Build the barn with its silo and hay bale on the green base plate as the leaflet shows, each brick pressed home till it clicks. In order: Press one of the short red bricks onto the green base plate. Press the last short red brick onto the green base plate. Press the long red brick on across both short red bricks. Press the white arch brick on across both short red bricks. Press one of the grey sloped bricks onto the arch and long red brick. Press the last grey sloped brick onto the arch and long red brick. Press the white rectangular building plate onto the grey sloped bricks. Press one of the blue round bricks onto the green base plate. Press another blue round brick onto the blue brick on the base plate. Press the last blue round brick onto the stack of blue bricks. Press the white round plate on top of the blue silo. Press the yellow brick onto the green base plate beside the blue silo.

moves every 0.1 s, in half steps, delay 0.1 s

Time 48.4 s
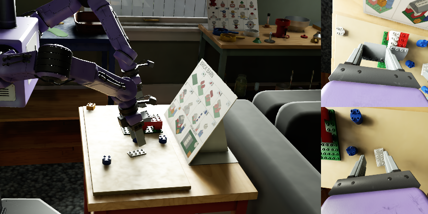C524 R489699606529594516547500412052e428607539 L492687672532594509525501403062e428594718

L578500428
L556518448
L532536472
R500502500 L515546489
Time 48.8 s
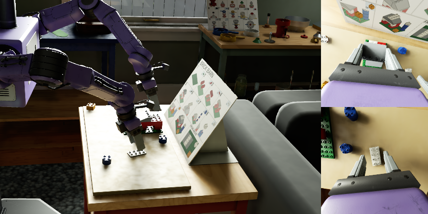C524 R488700604530594516548500412052e427607539 L504687660531595509526500403062e432602708

L506544500
L502534501e505510491
L502522501
hold
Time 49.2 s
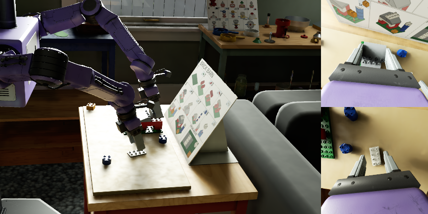C524 R489700605530594516548500412052e427607539 L505693660532594509526500403062e434605706

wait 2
R500502500 L499502502
hold
L497502500
L494504500
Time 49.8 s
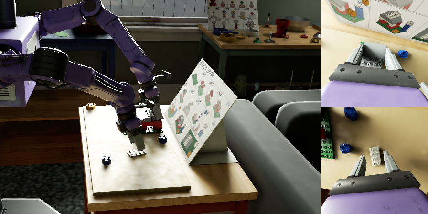C524 R489700604530594516548500412052e427607539 L505694660532594509526500403062e434605706

L490508499
L493510499
L494510500
L497508503
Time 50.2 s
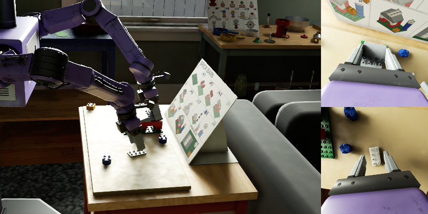C524 R489700604530594516548500412052e427607539 L504695659532594509526500403062e434604706

L498506506
L499506502
L500506497
L500506500
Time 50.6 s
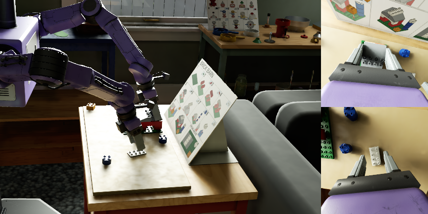C524 R488700604530594516548500412052e427607539 L504695660532594509526500403062e434604707

L500508503
L500510503
L500514500
L502524501500498503500
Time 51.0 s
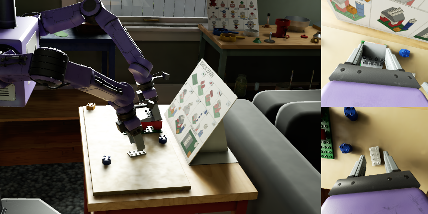C524 R488700604530594516548500412052e427607539 L504695660533594509526500403062e434605707

L502536501500498506500
L502544501
L502548501500500506500
L502548501
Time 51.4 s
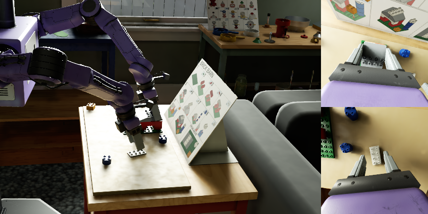C524 R488699604530594516548500412052e427607539 L504696660532594509526500403062e434606706

L502542501
hold
hold
hold
hold
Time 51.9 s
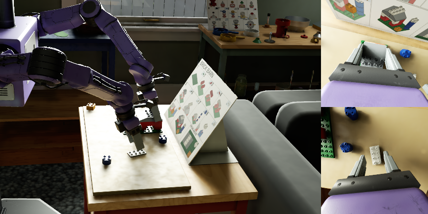C524 R488700604530594516548500412052e427607539 L504697660532594509526500403062e434607706

R507512501 L500522500500500503500
R510520501 L499508502500500500500
R511534502 L499504502
R509540502 L499504502500500500512
R505538504
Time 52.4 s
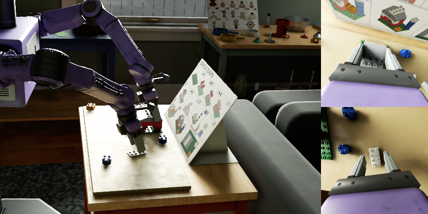C524 R489704604529594516548500412052e429609540 L504697660532594509526500403062e434605707

R503532503
hold
R503512500500500500466
hold
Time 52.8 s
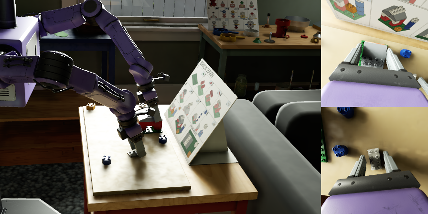C524 R490707605530594516548500412044e430610541 L504697660532594509526500403074e434606707

hold
hold
L501500498
L501488498
R499502502 L500474500
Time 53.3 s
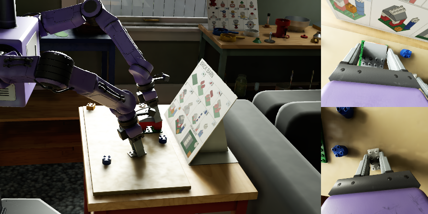C524 R490707605529594516548500412031e430610541 L504696660532594509526500403074e434605707

R499492502500498500500 L496452507500502500500
R499478507500494500500 L492440522500506500500
R503456527500482500500 L484448555500512500500
R507442553500464500500 L474472588500520500500e469450585
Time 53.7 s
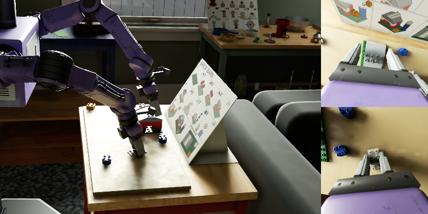C524 R490704606529594517551500414031e430609541 L503688663532594508523500403074e432600711

R512434587500440500500 L465500620500526500500e463460611
R516436617500422500500 L459522639500532500477
R518440635500408500500 L456538649500534500500
R518446645500402500500 L456550649500534500500
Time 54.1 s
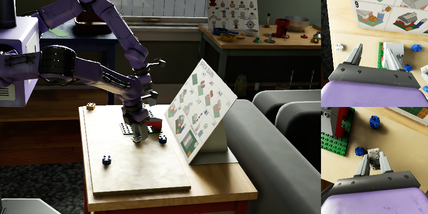C524 R492694621521594526578500438031e434607548 L497689683533594503508500400051e426595729

R518454648503398500500 L457556645500534500500
R517462649503396500500 L457558635500532500500
R518470645503398500500 L466550610500526500500
R514480636503404500500 L475538581500518500500
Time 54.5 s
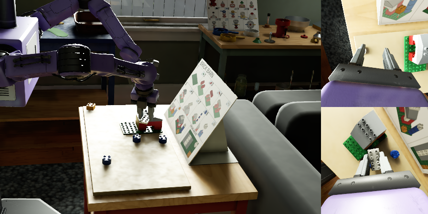C524 R495687644504594533599500488031e443611564 L491697704534594497490500401051e417598748

R511496610503424500500 L485524548
R507510577503446500500 L492512522502506501500
R505520544501468498500
R501522520
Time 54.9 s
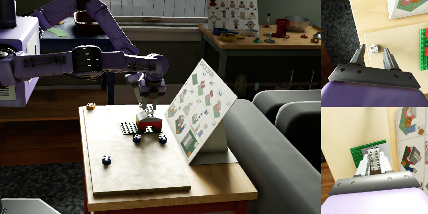C524 R496687659491594533597501523031e447616580 L489700710533594495485500401051e415600752

hold
hold
R500506500
hold
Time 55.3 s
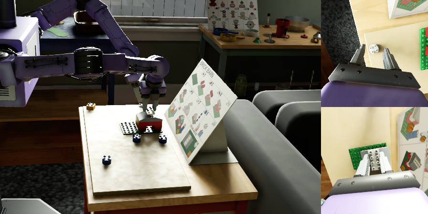C524 R496689660491594532597500526031e447618581 L489700710533594495485500401051e415600752

hold
hold
R498508499
R495512496500502500500
R501514496
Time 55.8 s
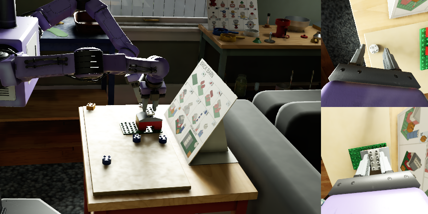C524 R496690660491594532597500526031e447618581 L489700710533594495485500401051e415600752

R505510497
R504506501
R500506503
R497506500
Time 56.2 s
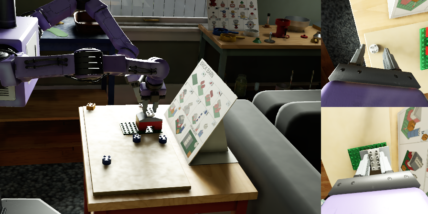C524 R497690659492594532597500525031e447618581 L489700710533594495485500401051e415600752

R498506496
R500506500
R503508503
R500508503
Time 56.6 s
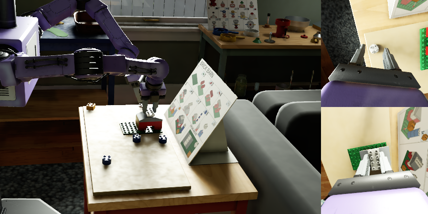C524 R497690659492594532597500525031e447618581 L489700710533594495485500401051e415600752

R500512500
R499522502
R499534502499500502500
R499540502497500503500
R499544502
